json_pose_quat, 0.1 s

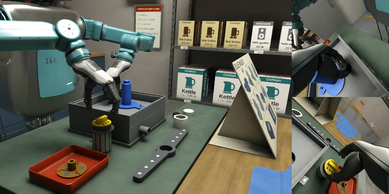R 516 -200 131, 0 0 -100, 100 1 0, 68, tips 15 5 124, 23 88 126, 6 88 125. L 392 30 100, 0 0 -100, -1 100 0, 25, tips 16 -26 124, 24 -65 125, 6 -66 125. Base. Camera 932 -725 348, -45 85 -26, 88 47 3
{"right": {"position": [0.516, -0.200, 0.131], "rotation": [0.002, -0.704, -0.711, -0.001], "gripper": 0.068, "thumb": [0.015, 0.005, 0.124], "index": [0.023, 0.088, 0.126], "middle": [0.006, 0.088, 0.125]}, "left": {"position": [0.392, 0.030, 0.100], "rotation": [0.001, 0.005, -1.000, -0.001], "gripper": 0.025, "thumb": [0.016, -0.026, 0.124], "index": [0.024, -0.065, 0.125], "middle": [0.006, -0.066, 0.125]}, "base": [0.000, 0.000, 0.000]}

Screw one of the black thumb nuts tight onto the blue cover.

{"left": {"position": [0.391, 0.021, 0.105], "rotation": [0.002, 0.005, -1.000, -0.001], "gripper": 0.034, "thumb": [0.016, -0.021, 0.124], "index": [0.024, -0.072, 0.125], "middle": [0.006, -0.072, 0.125]}}
